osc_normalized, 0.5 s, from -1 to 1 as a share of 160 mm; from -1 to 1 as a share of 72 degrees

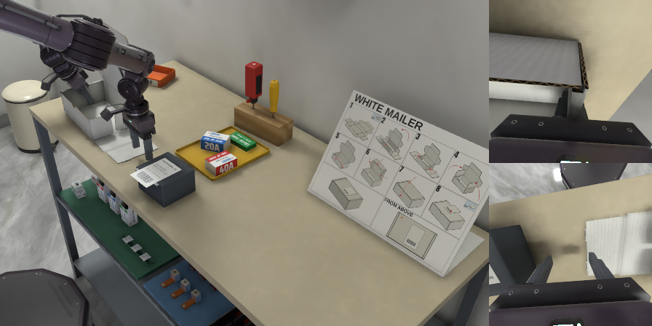R 471 -216 46, 1 -1 -100, 3 100 -1, 70. L 499 211 23, 42 -1 -91, 2 100 0, 9. Base. Camera -86 -1375 886, 52 63 -58, 78 -63 1

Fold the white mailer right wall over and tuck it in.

[-0.003, -0.059, -0.032, 0.001, 0.012, 0.000, -0.28, 0.000, 0.000, 0.000, 0.000, 0.000, 0.000, 0.88, 0.000, 0.000, 0.000]
